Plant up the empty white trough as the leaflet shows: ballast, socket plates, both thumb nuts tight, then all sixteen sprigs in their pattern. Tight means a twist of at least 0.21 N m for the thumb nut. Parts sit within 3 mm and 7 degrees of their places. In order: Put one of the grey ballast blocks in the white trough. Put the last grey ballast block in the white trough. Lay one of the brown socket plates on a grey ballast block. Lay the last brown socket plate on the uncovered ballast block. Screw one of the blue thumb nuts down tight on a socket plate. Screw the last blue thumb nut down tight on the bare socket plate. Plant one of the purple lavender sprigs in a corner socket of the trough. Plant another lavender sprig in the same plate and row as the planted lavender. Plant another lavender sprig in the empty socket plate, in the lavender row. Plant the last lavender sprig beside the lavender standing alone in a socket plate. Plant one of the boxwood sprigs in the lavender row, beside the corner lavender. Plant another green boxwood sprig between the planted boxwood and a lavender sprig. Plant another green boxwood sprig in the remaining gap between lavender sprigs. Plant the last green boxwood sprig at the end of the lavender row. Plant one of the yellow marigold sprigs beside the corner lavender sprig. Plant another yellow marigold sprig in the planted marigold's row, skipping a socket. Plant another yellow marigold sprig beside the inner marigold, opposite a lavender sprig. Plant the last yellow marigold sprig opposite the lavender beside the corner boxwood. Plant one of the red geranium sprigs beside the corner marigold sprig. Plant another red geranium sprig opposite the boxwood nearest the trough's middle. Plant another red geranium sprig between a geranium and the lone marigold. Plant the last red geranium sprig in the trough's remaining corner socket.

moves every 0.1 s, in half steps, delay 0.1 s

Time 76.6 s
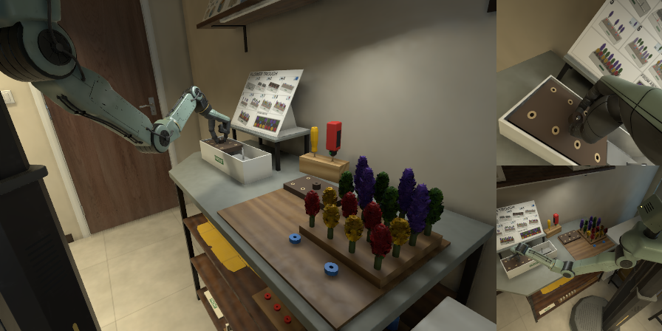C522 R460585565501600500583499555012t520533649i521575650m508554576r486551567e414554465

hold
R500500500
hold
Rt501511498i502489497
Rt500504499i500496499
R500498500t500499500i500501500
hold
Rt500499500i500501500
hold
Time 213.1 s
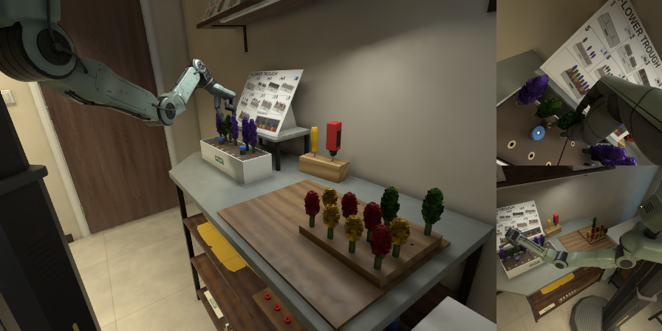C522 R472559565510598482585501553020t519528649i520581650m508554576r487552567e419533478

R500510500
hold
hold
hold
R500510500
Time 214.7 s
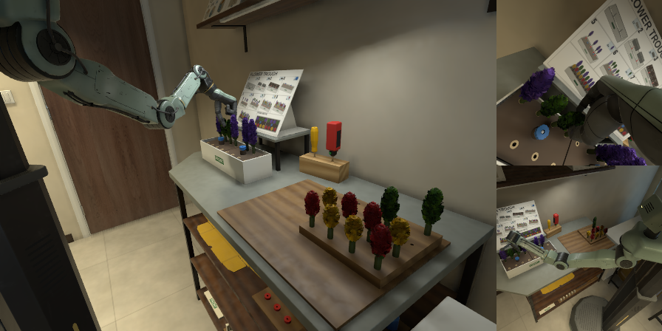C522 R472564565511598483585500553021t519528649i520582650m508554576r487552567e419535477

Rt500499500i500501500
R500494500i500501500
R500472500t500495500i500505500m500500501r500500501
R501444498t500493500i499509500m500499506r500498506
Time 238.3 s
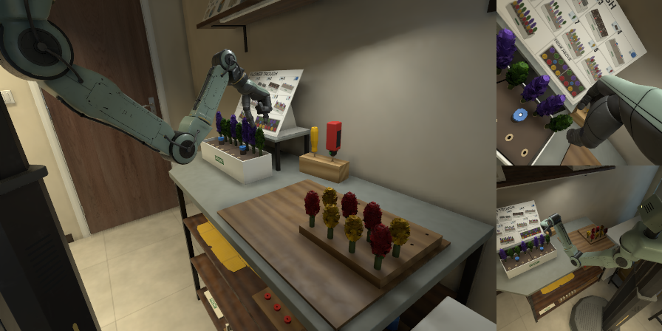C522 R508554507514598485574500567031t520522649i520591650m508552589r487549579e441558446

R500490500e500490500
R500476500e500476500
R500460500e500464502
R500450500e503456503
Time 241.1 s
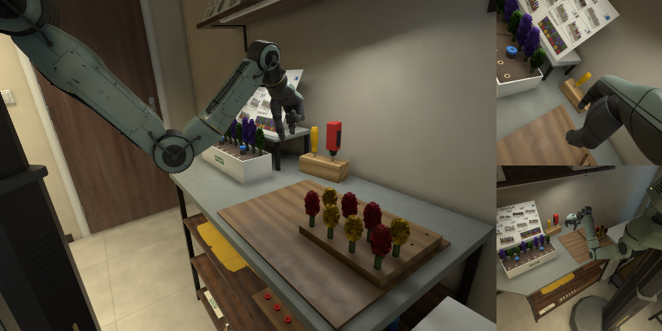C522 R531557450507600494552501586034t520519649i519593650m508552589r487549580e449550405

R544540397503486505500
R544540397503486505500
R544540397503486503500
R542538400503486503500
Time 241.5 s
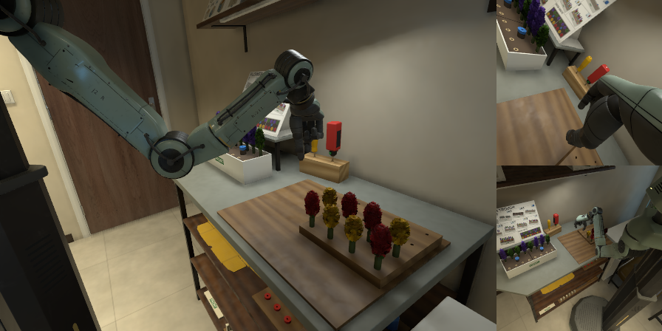C522 R541566427504600498541500591034t520519649i519593650m508552589r487549580e455547393

R540536406501486504500
R535530420501488504500
R525522441500492502500
R515512466500496500500
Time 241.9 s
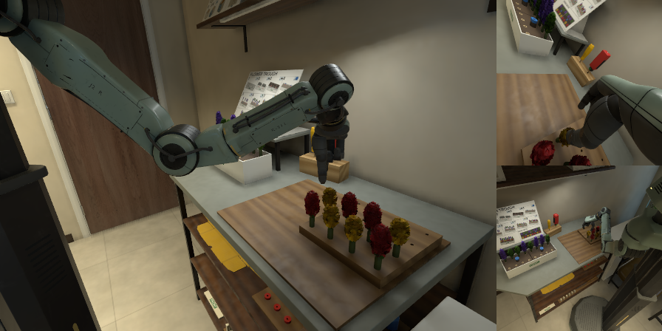C522 R548573410501600500532500595034t520519649i519593650m508552589r487549580e461542386

hold
R498500500
hold
R500500500
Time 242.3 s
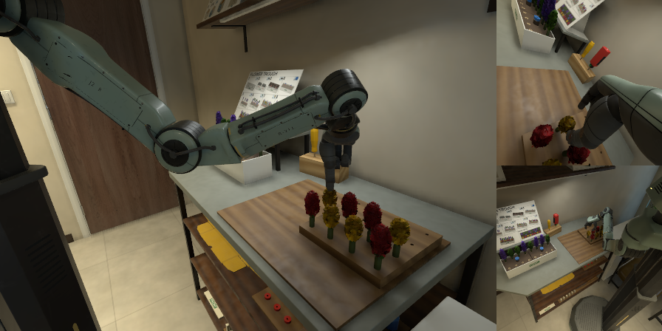C522 R550574405501600500531499595034t520519649i519593650m508552589r487549580e463540384

hold
R500504500t500503500i500497500
R500520500t500506500i500495500
R500534500499500502500i500495500
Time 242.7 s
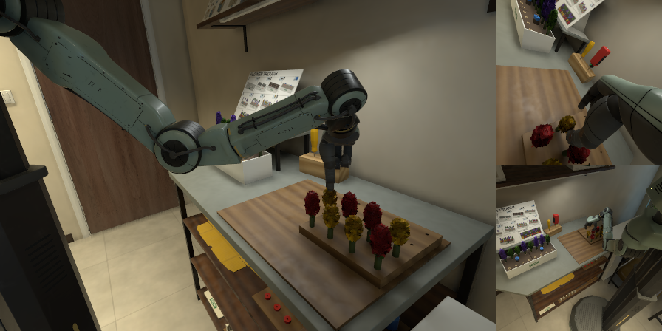C522 R550575405501600500531500595033t520520649i519592650m508552589r487549580e463540384

R500540500t500504500i500494500
R500538500t500504500i500494500
R498530500i501494500
R498518500t500504500i501494500
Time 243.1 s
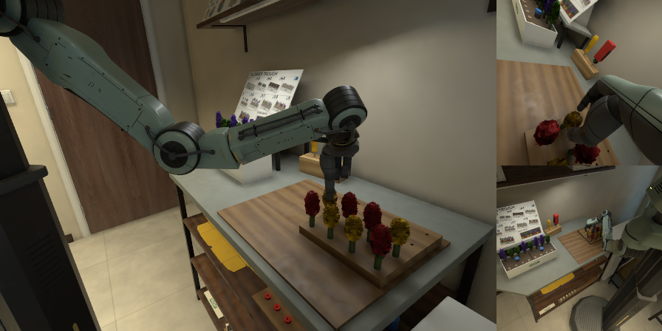C522 R550584405499600500531501595023t520526649i520585650m508552589r487549580e462541384

Rt500502499i500496499
R500502500t500507499i500492498m500500498r500500498
Rt501512498i501488497m500500496r500500496
Rt501513497
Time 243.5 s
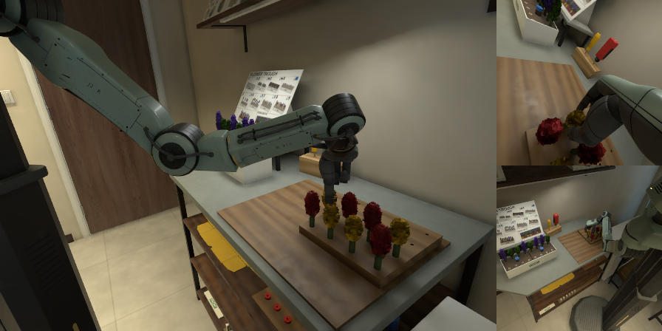C522 R550586405500600500531500595022t520527648i520583650m508552589r487549579e461541384

R500494500t501514497i502487497m500500496r500500496
R500472500m500500496r500500497
R500446500t501513498m500500496r500500497
R500428500m500500496r500501497
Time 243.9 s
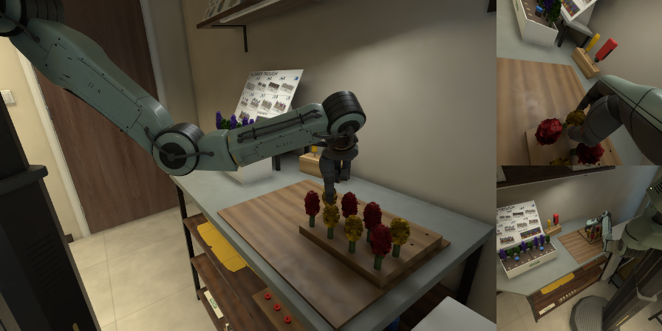C522 R550581405500600500531500595020t520528648i520582650m508552583r487549574e462540384

R494424508
R476434538500502500500m500500496r500501497
R457448570500504500500
R441470592500506502500m500501497r500501497
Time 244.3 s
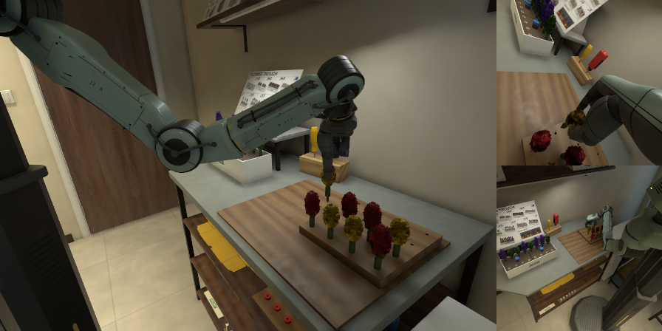C522 R547566411501600500532500595021t520528649i520582650m508552578r487550570e461542387

R434488604500506502500
R431494607500506502500
R432494604500506502500m500501500r499501499
R432494604502504501500
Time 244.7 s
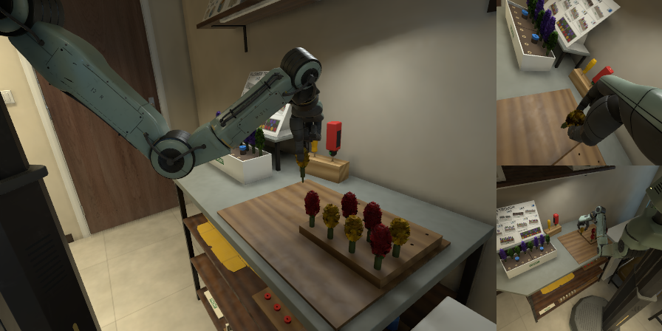C522 R534563431500600499536500593021t520528649i520582650m508553576r487551568e453548396

R432494604502504500500
R432494604500506500500
R433494606500506502500
R434492606502506501500
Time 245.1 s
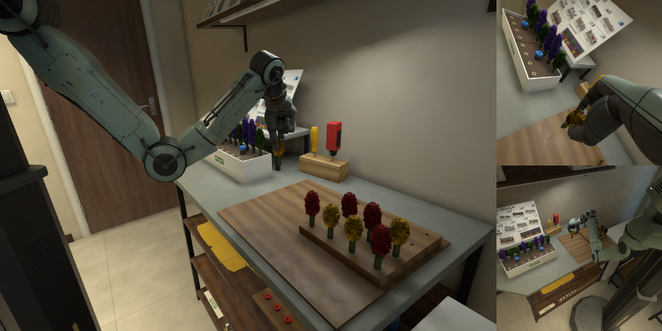C522 R517561457500600499541501591021t520528649i520582650m508554576r486552567e442554408

R434492604502506500500
R434492604502506500500
R432492604502506500500
R432494604500504500500
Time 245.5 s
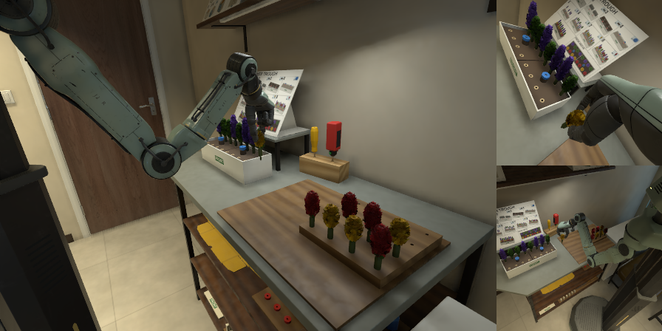C522 R504559478500600500545500589021t520528649i520582650m508554576r486552567e436555416

R432492604500504500500
R434492604502506500500
R434492604502506500500
R432492604502506500500
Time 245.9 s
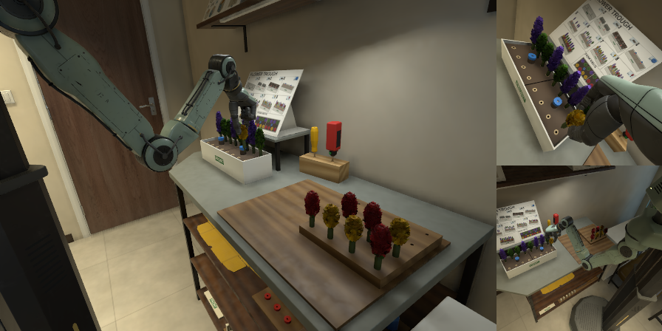C522 R489558502501600499549500587021t520528649i520582650m508554576r486552567e430554427

R432492604502506500500
R432492604502506500500
R434492604502506500500
R434492604502506500500
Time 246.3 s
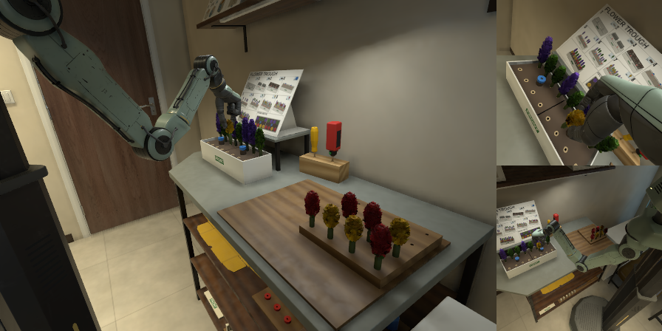C522 R474556525500600500553500585021t520528649i520582650m508554576r486552567e424550440

R432492604502506500500
R432492604502506500500
R434492604502506500500
R434492604502504500500
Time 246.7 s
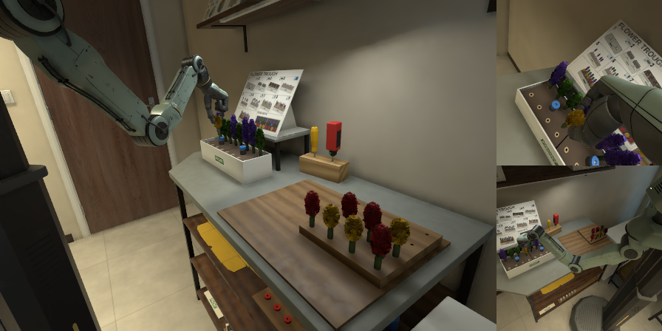C522 R457555552500600500558500582021t520528649i520582650m508554576r486552567e416540458

R436494603502504500500
R440502596502506500500
R449514580502506500500
R471534544
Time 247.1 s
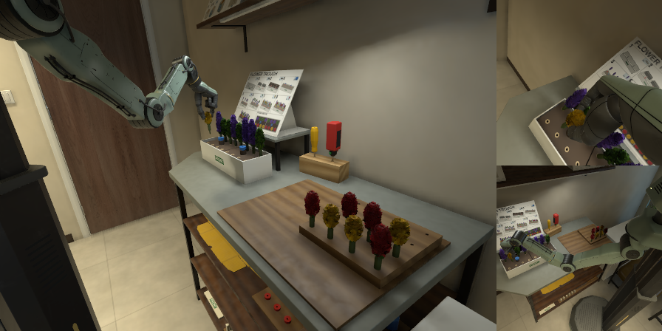C522 R444554572500600499561501579021t520528649i520582650m508554576r486552567e411530469

R495544512
R503530497
R505508497
hold
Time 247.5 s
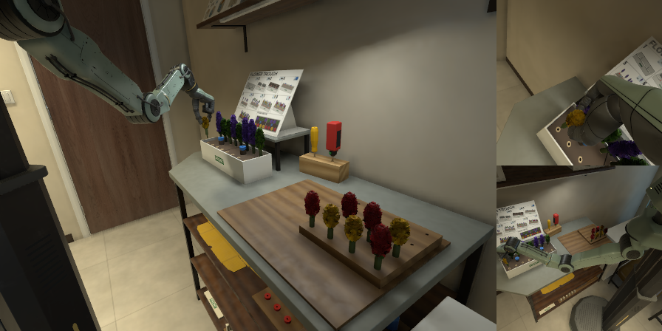C522 R441561578500600500562500579021t520528649i520582650m508554576r486552567e409529470

hold
R500512498
R500522498
R500522498
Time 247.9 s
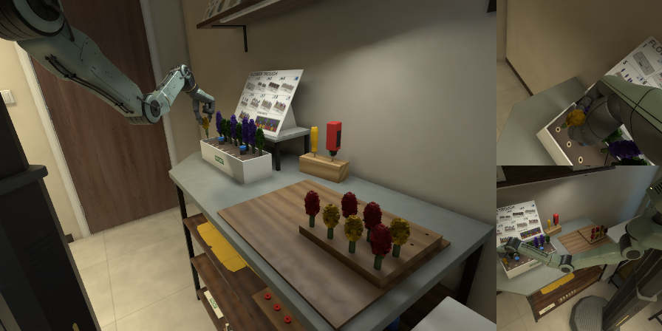C522 R441562577501600500562500579021t520528649i520582650m508554576r486552567e409529470

R498518500
R498518500
R500518500
hold
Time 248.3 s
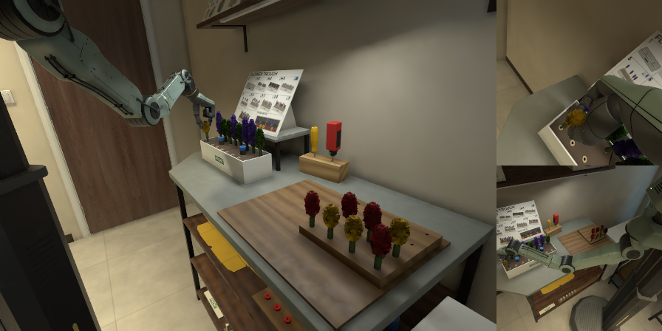C522 R441567577500600500562500579021t520528649i520582650m508554576r486552567e408531469

hold
R500500500
hold
R500502500
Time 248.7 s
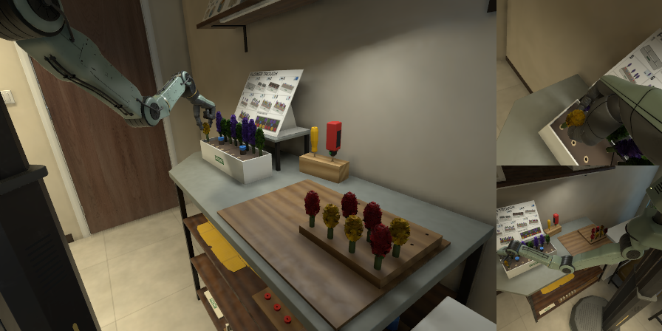C522 R441568577500600500562500579021t520528649i520582650m508554576r486552567e408531469

R500510500
R500518498
R500518498
R500514500
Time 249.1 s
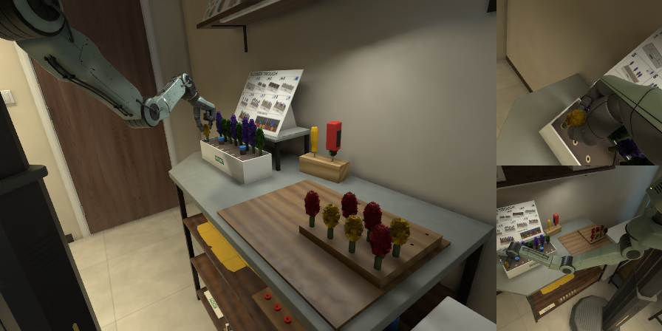C522 R441571577500600500562500579021t520528649i520582650m508554576r486552567e408532468

Rt502513497
hold
hold
R500502500t501510498i501491498
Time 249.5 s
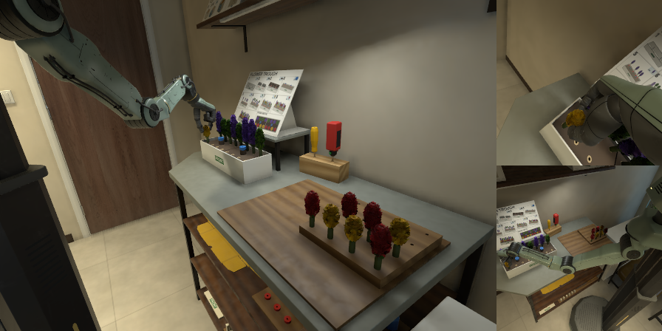C522 R441572577501600500562500579021t520528648i520582650m508554576r486552567e408532468

R500500500t500503500i500497500
Rt500499500i500501500
hold
Rt500499500
R500496500t500499500i500501500
R500472500t500497500i500503500
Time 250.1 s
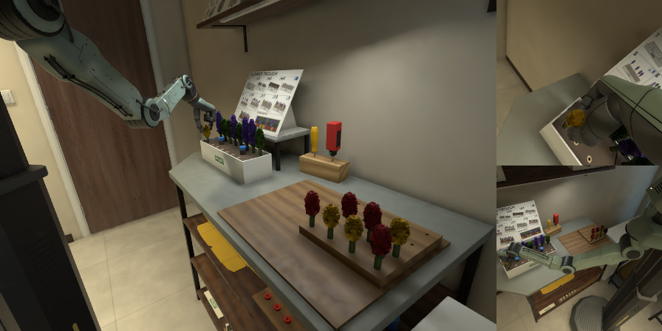C522 R441572577500600500562500579025t520526649i520584650m508554576r486552567e408532468

R503448495t500494500i500508500m500499504r500499504
R518446465t500493500i500508500m500500507r500499506
R537458432500498500500t500496500m500500507r501499506
R552474408m500500507r501499506
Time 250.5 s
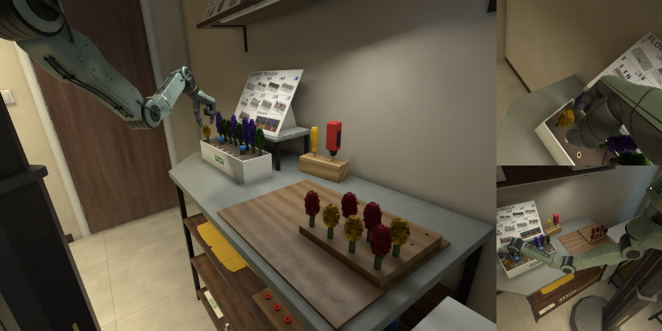C522 R445561570501600501561499579035t520519649i520593650m508554582r486550573e410535464

R559488394498496500500m500499506r500499506
R561500391m500499505r500499505
R559504392498498500500r500499503
R558506390499498502500
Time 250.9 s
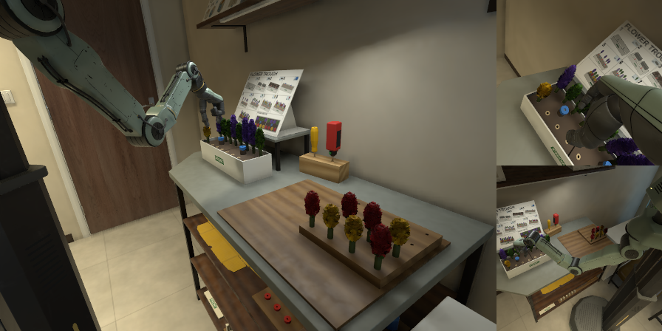C522 R456560549501600501560498580035t520519649i520593650m508553589r486549579e414544453

R560508389499496502500
R562508389
R561508391496498501500
R559508392496498501500
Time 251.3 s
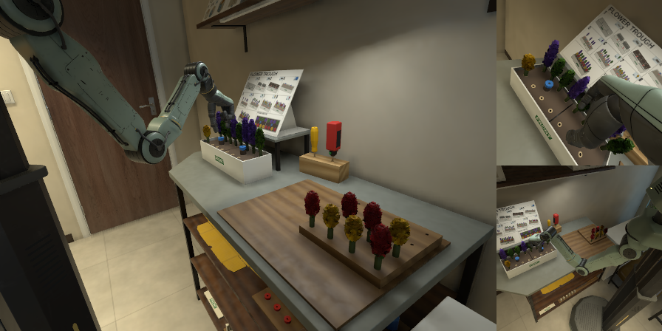C522 R471561522500600501558499582035t520519649i520593650m508553589r487548579e420555435

R559508392498498500500
R561506391498496500500
R560506389
R560506389498498500500
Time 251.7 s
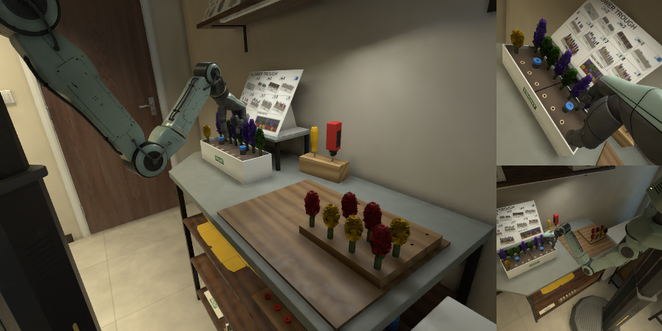C522 R482562500500600501556499583035t520519649i520593650m508553589r487548579e422558425

R559508392498498500500
R559506392498498500500
R561506391498498500500
R561506391498496500500
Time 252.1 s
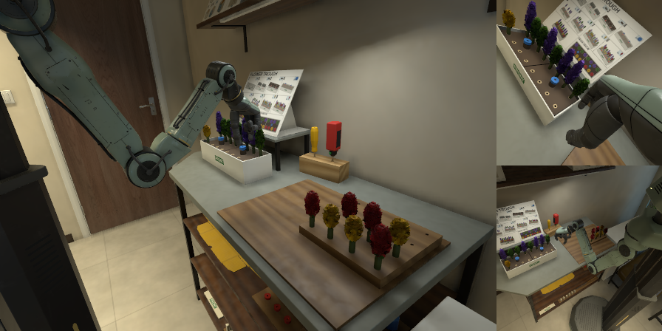C522 R495563476500600501554499584035t520519649i520593650m508553589r487548579e425560413

R559506392
R559506392498498500500
R557506394
R557506394498498499500
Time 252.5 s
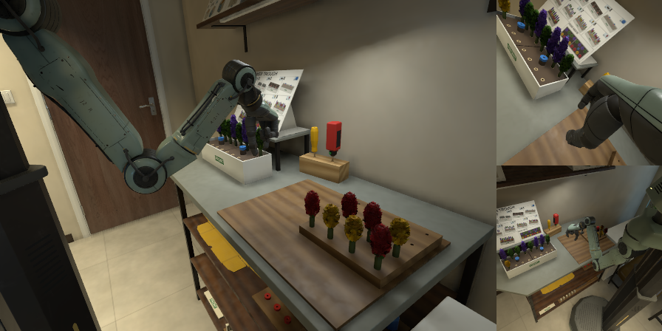C522 R510565448500600501552499585035t520519649i520593650m508553589r487548579e432560402

R559506392
R559506392500498500500
R559506394500496500500
R559506394
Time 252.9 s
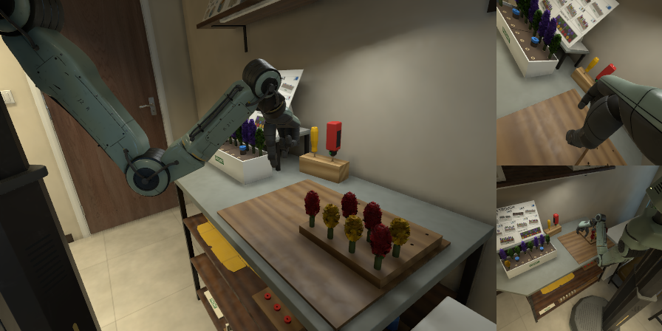C522 R521566427500600501550499587035t520519649i520593650m508553589r487548579e438558395

R557506394498498500500
R555508395498498500500
R557512394498498499500
R556516396498498499500
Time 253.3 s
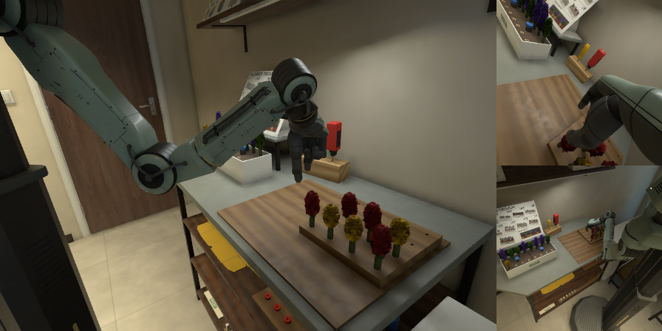C522 R534568403499600501548499588035t520519649i520593650m508553589r487548579e448552385

R550520406
R537526432500498498500
R523528458
R510518481498500499500
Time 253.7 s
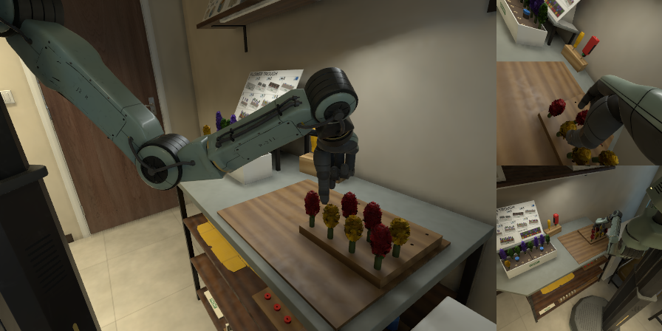C522 R544574384500600502546499589035t520519649i520593650m508553589r487548579e456544374

hold
hold
hold
hold
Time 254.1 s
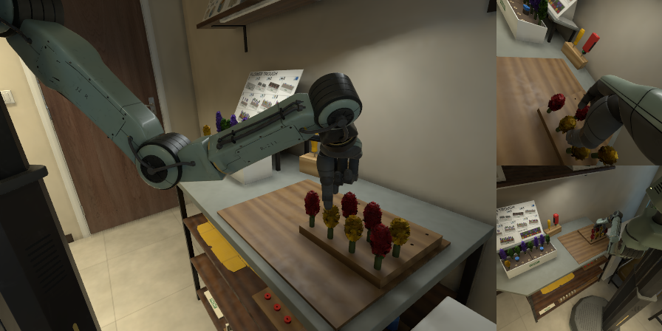C522 R545575383500600500547500588035t520519649i520593650m508553589r487548579e456544374

hold
R498518500t500503500i500496500
R498534500t500505500i500495500
R500540500i500495500
R500538500t500504500i500495500
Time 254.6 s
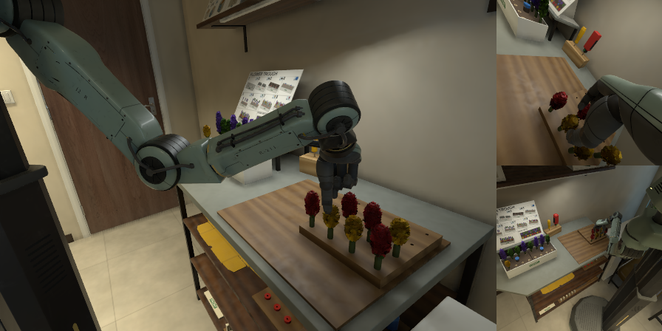C522 R544580383500600500547500588030t520522649i520589650m508553589r487548579e455545375

R500530500t500504500i500495500
R500518500i500495500
R498508500498500500500t499504500i500494500
Rt500501500i500498500
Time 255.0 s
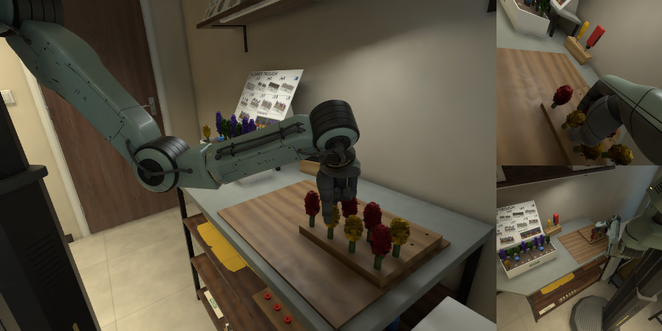C522 R544586383500600500547500588024t520526649i520585650m508553589r487548579e454546375

Rt500505499i500494499m500500499r500500499
Rt501510498i501491498m500500496r500500496
Rt501511498i501489497
Rt501513498i502487497m500500496r500500496
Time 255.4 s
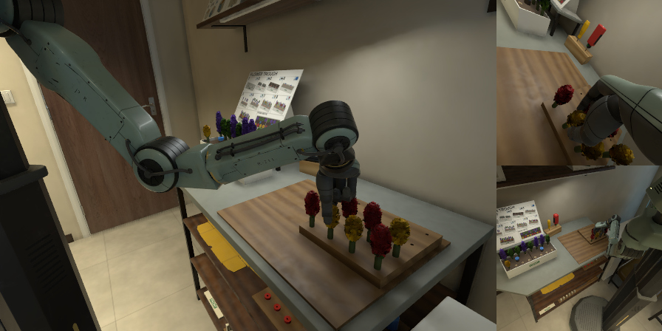C522 R544586383500600500547501588022t520527649i520583650m508553587r487549577e454546375

R500494500500500498500m500500496r500500497
R500474500500500492500m500500496r500500497
R498450500501500485500t501513497m500500496r500501497
R497432503499500488500t501514497i502487497m500500496r500501497
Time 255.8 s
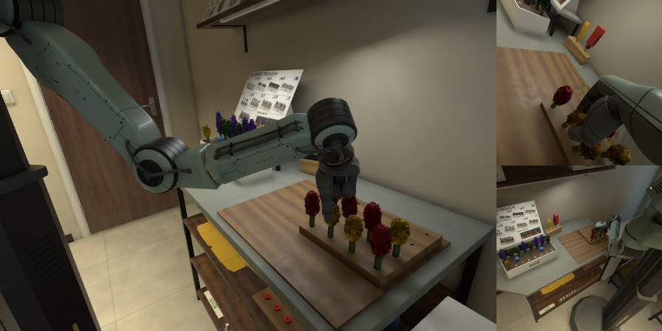C522 R545583383502600500547499588021t520527649i520583650m508553582r487549573e453547375

R495418505500500492500m500500496r500501497
R493400514501500494500m500500497r500501497
R487390524501500494500m500501498
R475392543502502491500
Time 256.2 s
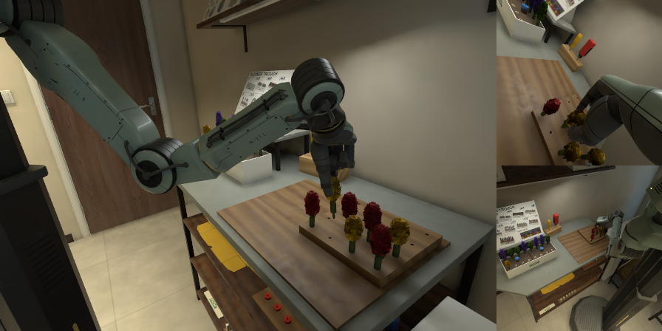C522 R544565385511599499547495588021t520528649i520583650m508553577r487550569e453547375

R465400562502502489500m500501499r500502499
R455420580503502493500
R449444596505502497500
R445470605506502499500
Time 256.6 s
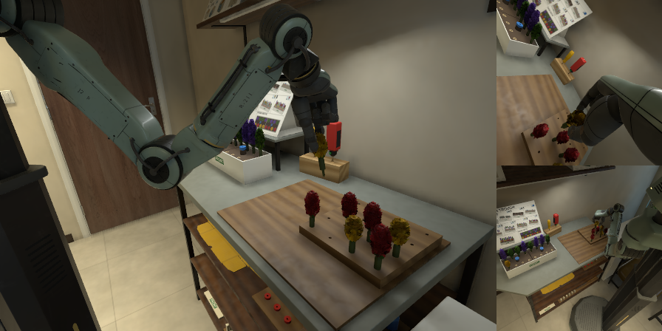C522 R535541400519598500548490587022t520528649i520583650m508554576r487552568e453548382

R442486610506502501500
R440500611507502504500
R442508610506502507500
R444512610506502507500
